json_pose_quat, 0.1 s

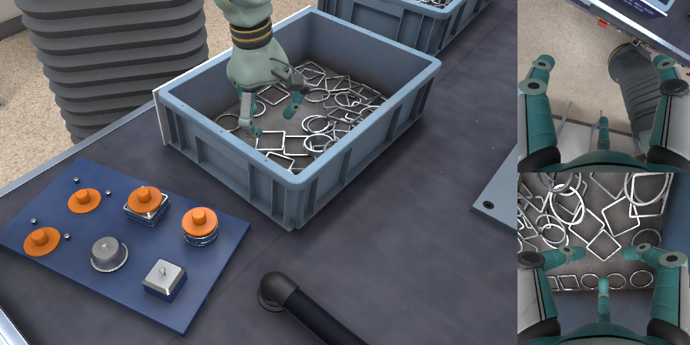R 252 -535 65, 13 -5 -99, -99 8 -13, 57, tips 0 -37 138, 31 19 138, -32 18 138. L 481 108 378, 0 0 -100, 0 -100 0, 142, tips 0 82 147, 71 -41 147, -71 -41 147. Base. Camera 117 -1097 546, 15 67 -73, 98 -21 0
{"right": {"position": [0.252, -0.535, 0.065], "rotation": [0.032, -0.676, 0.734, -0.061], "gripper": 0.057, "thumb": [0.000, -0.037, 0.138], "index": [0.031, 0.019, 0.138], "middle": [-0.032, 0.018, 0.138]}, "left": {"position": [0.481, 0.108, 0.378], "rotation": [0.000, -1.000, -0.001, 0.001], "gripper": 0.142, "thumb": [0.000, 0.082, 0.147], "index": [0.071, -0.041, 0.147], "middle": [-0.071, -0.041, 0.147]}, "base": [0.000, 0.000, 0.000]}

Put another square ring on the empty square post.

{"right": {"position": [0.254, -0.537, 0.039], "rotation": [0.033, -0.675, 0.734, -0.064], "middle": [-0.032, 0.019, 0.137]}, "left": {"position": [0.481, 0.108, 0.377]}}
